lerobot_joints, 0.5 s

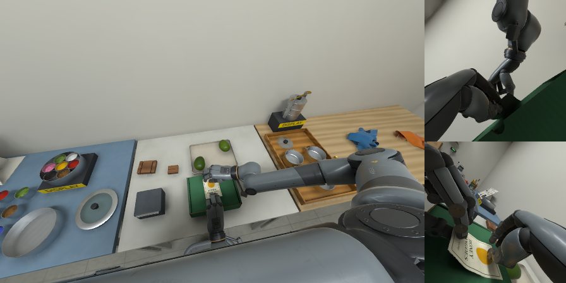R joints 39 62 -92 111 60 14 -14, 420 -48 104, 18 47 -87, 29 82 50, 9, tips 17 36 122, 25 61 124, 6 62 125, -13 40 67. L joints 6 12 -89 67 -92 -93 121, 332 -57 109, 88 4 -46, -47 5 -88, 0, tips 16 -40 123, 24 -55 124, 6 -53 125, -14 -42 56. Torso joints 821. Base. Camera 124 -14 771, 62 -11 -77, -17 -98 0
{"right_j1.pos": 38.7, "right_j2.pos": 61.9, "right_j3.pos": -92.2, "right_j4.pos": 110.7, "right_j5.pos": 59.8, "right_j6.pos": 13.8, "right_j7.pos": -13.5, "right_grip.pos": 10, "right_thumb_x.pos": 17.2, "right_thumb_y.pos": 35.8, "right_thumb_z.pos": 122.4, "right_index_x.pos": 24.8, "right_index_y.pos": 61.1, "right_index_z.pos": 124.3, "right_middle_x.pos": 5.6, "right_middle_y.pos": 61.8, "right_middle_z.pos": 124.5, "right_ring_x.pos": -13.1, "right_ring_y.pos": 40.4, "right_ring_z.pos": 67.0, "left_j1.pos": 6.0, "left_j2.pos": 12.3, "left_j3.pos": -89.2, "left_j4.pos": 67.4, "left_j5.pos": -92.1, "left_j6.pos": -92.9, "left_j7.pos": 121.0, "left_grip.pos": 0, "left_thumb_x.pos": 16.4, "left_thumb_y.pos": -40.3, "left_thumb_z.pos": 123.4, "left_index_x.pos": 24.2, "left_index_y.pos": -54.8, "left_index_z.pos": 124.2, "left_middle_x.pos": 5.6, "left_middle_y.pos": -53.4, "left_middle_z.pos": 124.5, "left_ring_x.pos": -13.5, "left_ring_y.pos": -42.2, "left_ring_z.pos": 56.4, "t1.pos": 821.0, "forward.pos": 0.0, "left.pos": 0.0, "turn_left.pos": 0.0}

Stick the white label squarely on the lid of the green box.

{"right_j1.pos": 38.8, "right_j2.pos": 61.4, "right_j3.pos": -92.6, "right_j4.pos": 109.9, "right_j5.pos": 59.7, "right_j6.pos": 14.1, "right_j7.pos": -13.4, "right_grip.pos": 21, "right_thumb_x.pos": 16.3, "right_thumb_y.pos": 25.1, "right_thumb_z.pos": 125.0, "right_index_x.pos": 24.9, "right_index_y.pos": 60.4, "right_index_z.pos": 124.5, "right_middle_x.pos": 5.6, "right_middle_y.pos": 62.0, "right_middle_z.pos": 124.6, "right_ring_x.pos": -13.1, "right_ring_y.pos": 40.4, "right_ring_z.pos": 67.2, "left_j1.pos": 6.1, "left_j2.pos": 12.6, "left_j3.pos": -89.1, "left_j4.pos": 68.5, "left_j5.pos": -92.0, "left_j6.pos": -92.7, "left_j7.pos": 120.3, "left_grip.pos": 13, "left_thumb_x.pos": 16.3, "left_thumb_y.pos": -30.6, "left_thumb_z.pos": 123.5, "left_index_x.pos": 25.4, "left_index_y.pos": -62.5, "left_index_z.pos": 124.1, "left_middle_x.pos": 5.6, "left_middle_y.pos": -62.5, "left_middle_z.pos": 124.4, "left_ring_x.pos": -13.5, "left_ring_y.pos": -41.2, "left_ring_z.pos": 59.9, "t1.pos": 820.7, "forward.pos": 0.0, "left.pos": 0.0, "turn_left.pos": 0.0}
